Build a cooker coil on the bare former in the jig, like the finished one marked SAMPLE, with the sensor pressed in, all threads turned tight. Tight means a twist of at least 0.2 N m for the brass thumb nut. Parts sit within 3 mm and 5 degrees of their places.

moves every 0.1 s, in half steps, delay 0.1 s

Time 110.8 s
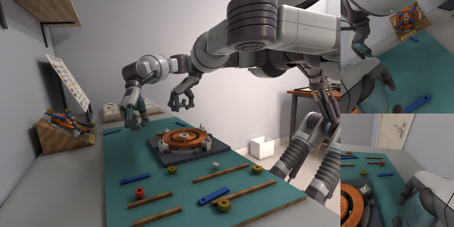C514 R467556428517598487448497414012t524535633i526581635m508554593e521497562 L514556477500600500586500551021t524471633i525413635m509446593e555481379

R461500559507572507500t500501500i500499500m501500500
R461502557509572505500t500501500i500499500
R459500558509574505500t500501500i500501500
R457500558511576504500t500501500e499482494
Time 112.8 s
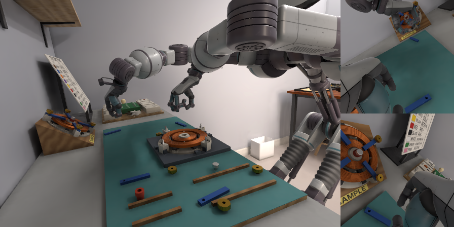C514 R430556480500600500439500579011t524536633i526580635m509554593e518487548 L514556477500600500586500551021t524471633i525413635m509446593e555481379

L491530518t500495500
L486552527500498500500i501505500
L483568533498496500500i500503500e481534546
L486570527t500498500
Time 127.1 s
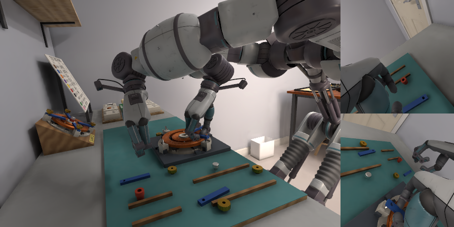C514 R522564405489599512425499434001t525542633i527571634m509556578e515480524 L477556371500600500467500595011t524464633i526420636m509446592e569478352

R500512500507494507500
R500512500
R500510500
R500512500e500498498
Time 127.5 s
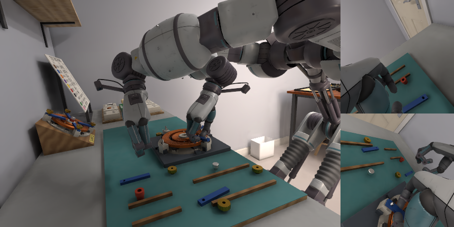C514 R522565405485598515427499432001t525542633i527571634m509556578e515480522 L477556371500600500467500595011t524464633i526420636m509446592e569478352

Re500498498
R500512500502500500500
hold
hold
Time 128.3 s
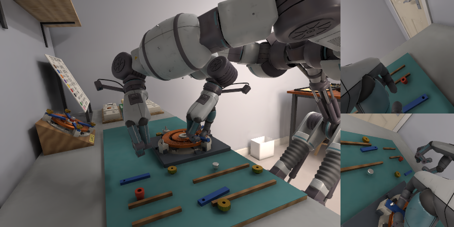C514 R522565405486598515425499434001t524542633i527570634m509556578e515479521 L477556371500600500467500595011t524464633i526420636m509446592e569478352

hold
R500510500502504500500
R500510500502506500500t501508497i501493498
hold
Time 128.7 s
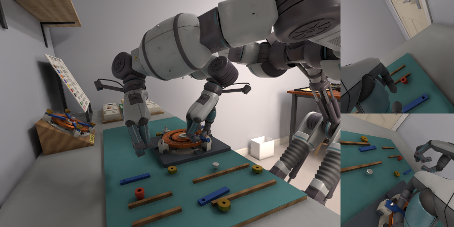C514 R522565405486598516423499436001t524542633i527570634m509556578e515479520 L477556371500600500467500595011t524464633i526420636m509446592e569478352

hold
hold
L491518495
L484538490
L476562488500498500500e483532517
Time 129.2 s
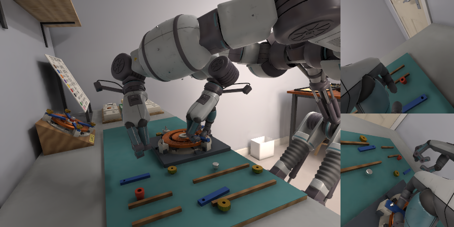C514 R522565405486598516423499437001t524542633i527570634m509556578e515479520 L476559370500600500467500595011t524464633i526420636m509446592e568480353

L473572486500496500500e479538522
L480568491e485536517
L491556495
L496538499
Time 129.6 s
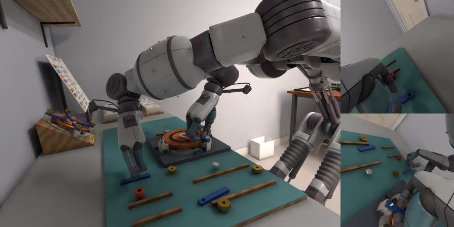C514 R522565405486598516423499437001t524542633i527570634m509556578e515479520 L472573368501600500466500594011t524464633i526420636m509446592e565488356

L500528498500500502500
L498514498
hold
hold
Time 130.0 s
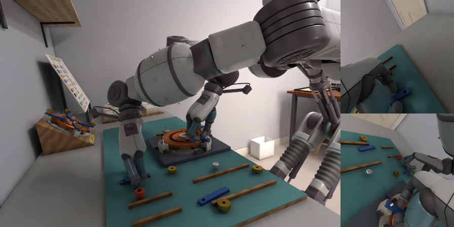C514 R522565405486598516423499437001t524542633i527570634m509556578e515479520 L472576368500600500466500594011t524464633i526420635m509446592e565490356

R498502498500500500500
hold
Rt502509496i501494498
hold
R498500500 Li500499501
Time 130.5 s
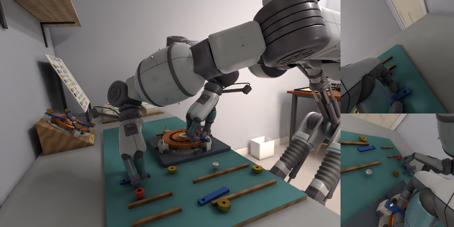C514 R522565405486598516423499437001t524542633i527570634m509556578e515479520 L472576368500600500466500594011t524464633i526420635m509446592e565490356

hold
hold
R500502498
L500504500
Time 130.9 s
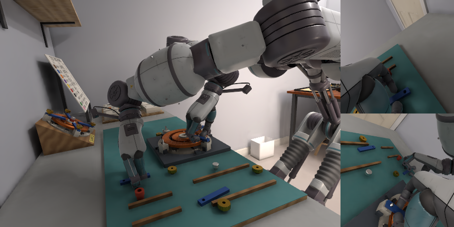C514 R522565405486598516423499437001t524542633i527570635m509556578e515479520 L472576368500600500466500594011t524464633i526420635m509446592e565490356

R500506500t501504498i500497499 L500502500t499496500i500503501
R500510502t500499500i500499500 L502500498t500495500i501505501
R500512502502502498500i500501500
L500500500t500497500i500506500
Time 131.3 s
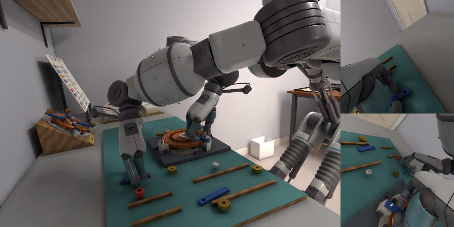C514 R522565405486598515423499437002t524540633i527570634m509556578e515480520 L472576368500600500466500594005t524460633i527423636m509446592e565490356

R500498502t500499500i499502501 Li500506500
R498476502t500498500i499503501 Lt500498500i501506500
R493446517498500500500t500494501i499507501m500500502e507466531 Lt500501499i500501499
R487416541498500498500t500494500i499508500m500499507e513450565 Lt501498498i501503498m500500499
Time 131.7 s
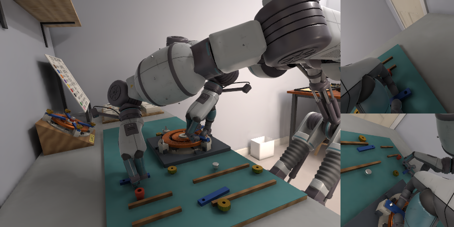C514 R521562405487598516422500437005t524539633i527573635m509556578e515477522 L472576368500600500466500594001t524459634i527429636m509446592e565489356

R476420577495500497500t500497500m500498509e518462607 Lt501494497i501505497m500500496
R465444607495500495500t500501500m500498509e523484640 Lt501492496i501507496
R458474627495500493500m500500507e531506661 L500486502t501493497m500500496
R457492633492500491500m500501505e542524667 L500470502500502500500t500492497i501508496m500500496
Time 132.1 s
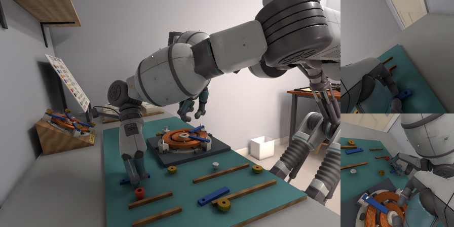C514 R516548423489599513422499437011t524535633i526581635m509553588e521472549 L472576368500600500466500594000t524458632i527429635m509446589e565489355

R457498631493500493500e554526663 L507442515500512500500t501492497m500500496
R457498631493500493500m500500502e565532659 L516420536498528502500m500500496
R459498631493500493500e576532650 L529420564498542502500m500500496
R459500632493500493500e584536640 L537442589501550504500
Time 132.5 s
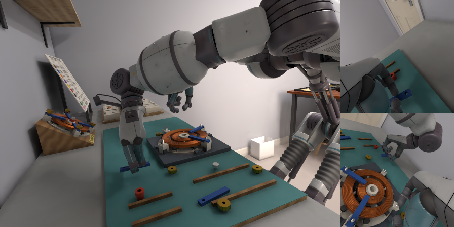C514 R507547450494600507422499437011t524536633i526581635m509554592e534479582 L474563373498600499479500598000t524458633i527429636m509446584e570478352

R457502633495500493500e591538631 L544474606500556502500m500500496
R455502631495500493500e595538618 L544490606501560504500
R456502627495502495500e594536602 L544500608503562504500
R459498620495502497500 L544498608503562504500m500499499
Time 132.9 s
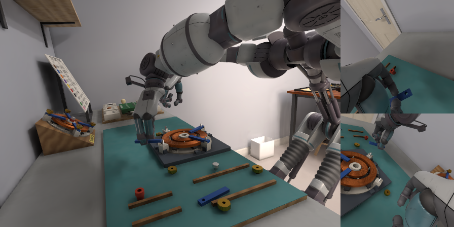C514 R499548478498600502423500437011t524536633i526581635m509554593e554487607 L483557395495600500520501598000t524458633i527429636m509446580e574471348

R466500601497500496500 L547502610502560502500e509484494
R476500573497500496500 L545500612505558503500e504484501
R485502541 L540502607504550501500e499492504
R494502515 L536504595504538501500e492498512
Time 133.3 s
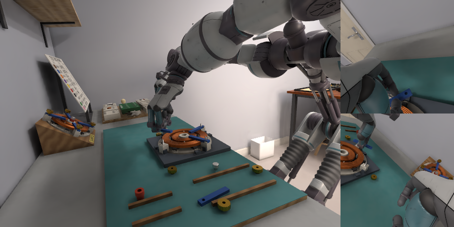C514 R493547497500600499422500437011t524536633i526581635m509554593e566492617 L493557418494600503559501581001t524458633i527429636m509445579e575468348

L526502571504526501500e492498512
L517500544504514499500
R500500500 L508500521
L503500508502502500500
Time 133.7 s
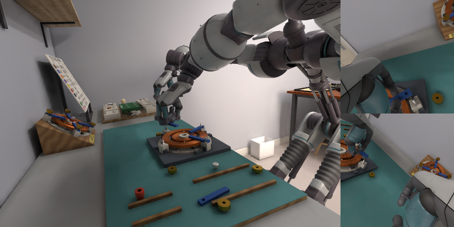C514 R493547497500600500422500437011t524536633i526581635m509554593e566491617 L498557431494600506571500570001t524458633i527429636m509445579e573468351

hold
hold
L498512500497498494500
L496522503492498491500
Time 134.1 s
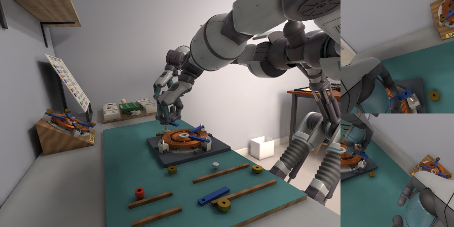C514 R493547498500600500422500437011t524536633i526581635m509554593e566491617 L498557431494600506572500570001t524458633i527429636m509445579e573468351

L496524503493500493500
L498520500
L500518500
L502518500e495502507
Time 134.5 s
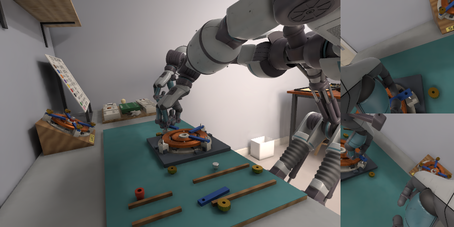C514 R493548498500600500422500437011t524536633i526581635m509554593e566491617 L498562432498600502571500570001t524458633i527429636m509445579e570470354

L500518500e497500505
L500516500e496508503
L500512500
hold
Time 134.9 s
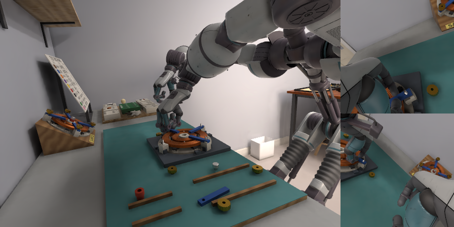C514 R493548498500600500422500437011t524536633i526581635m509554593e566492617 L498565432498600502571500570001t524458633i527429636m509445579e570471354

hold
Lt501496499i501504498
Lt500500499i500501500
Lt500501500i500499500
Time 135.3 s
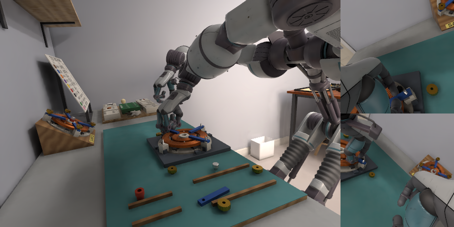C514 R493547498500600500422500437011t524536633i526581635m509554593e566492617 L498565432498600502571500570001t524458633i527429636m509445579e570471354

hold
L500500500t500502501i500498500
Lt500502500
Lt500506501i499494500m500500501
Lt500509501i499490499m500501506
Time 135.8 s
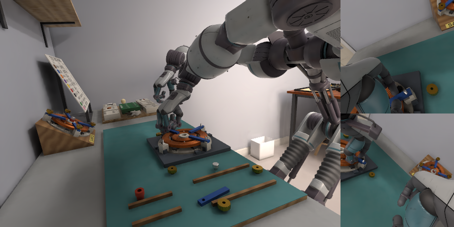C514 R493547498500600500422500437011t524536633i526581635m509554593e566492617 L498565432498600502571500570004t524460633i527427636m509445579e570471354

Lt500511502i498488500m500500507
Lt500511501i499488499m500500507
Lt499511503i498489500m500500507
Lt497511509i498490506m500501506
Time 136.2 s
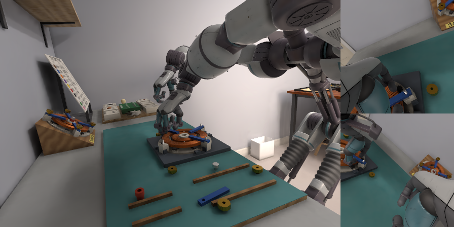C514 R493547498500600500422500437011t524536633i526581635m509554593e566492617 L498565432498600502571500570024t524473634i525413635m509445587e570471354

Lt496510514i497490512m500500505
Lt497514517i497490516
Lt497516513i498490513
Lt498524508i500491509
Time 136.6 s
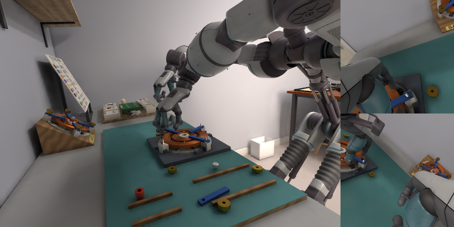C514 R493547498500600500422500437011t524536633i526581635m509554593e566492617 L497562432498600503571500570030t522473648i522400650m509445593e570470354

Lt498530503i501486504
Lt498536500i501489501
Lt498537497i500494499
Lt503533496
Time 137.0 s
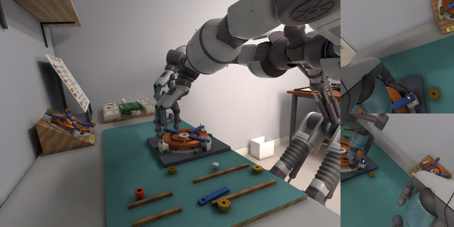C514 R493547497500600500422500437011t524536633i526581635m509554593e566492617 L497561431499600504571498570055t520491654i522384656m509445593e571471353

Lt502510498i499501499
Lt501492502
L502488498t499486503
L502468498
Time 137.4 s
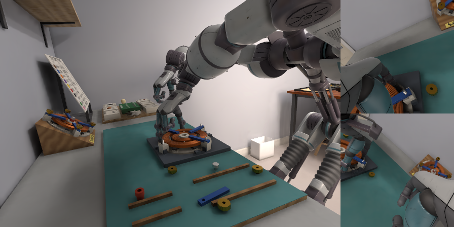C514 R493547498500600500422500437011t524536633i526581635m509554593e566492617 L498565432498600502571500570072t522507652i521385655m509445593e570471354

L507452479500502500500
L517442444500504500500e549464451
L527448408500506500500e573466425
L536466385500508498500e588482408
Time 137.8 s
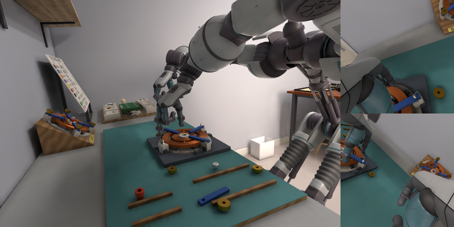C514 R493548498500600500422500437011t524536633i526581635m509554593e566492617 L500555424498600502573500569064t521500653i521385654m509445593e579465344

L540490374500510498500e597500403
L539500372500510498500e606506403
L538500374500512498500e610514409
L540500374498512498500e614518416
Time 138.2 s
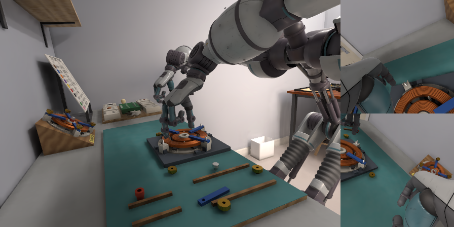C514 R493547497500600500422500437011t524536633i526581635m509554593e566492617 L508553398499600502578500563064t521500653i521385654m509445593e601466324

L540500374498512500500e619518423
L539500372500512500500e624520431
L539498372500510500500e624528439
R500502500 L540502374500510498500e621532447
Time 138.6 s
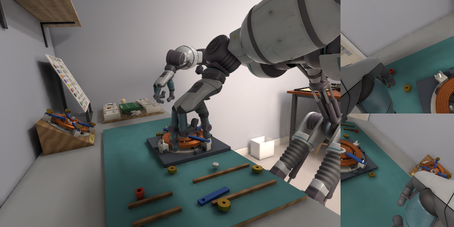C514 R493547498500600500422500437011t524536633i526581635m509554593e566492617 L516553371500600501583500556064t521500653i521385654m509445593e626471309

L537500378500510500500e616538456
L535500381500508500500e611556461
L532500397498506500500e591548473
L524500425
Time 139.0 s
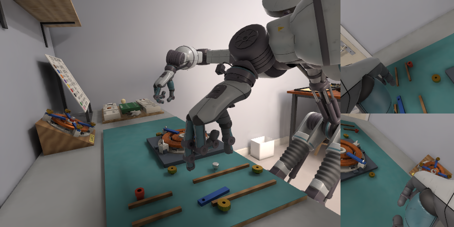C514 R493548498500600500422500437011t524536633i526581635m509554593e566492617 L523553346500600501586500550064t521500653i521385654m509445593e648480301

L513500459
L503502483
hold
hold
